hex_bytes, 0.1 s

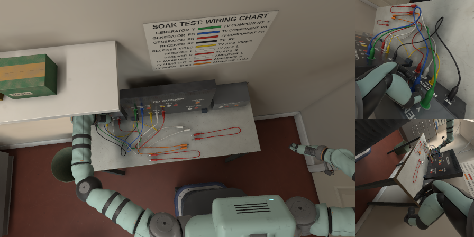R 559 1093 180, 7 91 40, -98 0 19, 8, tips 15 24 90, 15 54 92, 5 36 62. L -364 1115 322, -36 86 35, -93 -37 -5, 0, tips 18 -31 90, 16 -49 92, 5 -38 53. Base. Camera 1218, 0 96 28, 100 0 0

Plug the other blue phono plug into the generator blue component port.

800800800800800800E578008008008008008008008008007EB805808800800800FFF800800800800800800800800800800800800
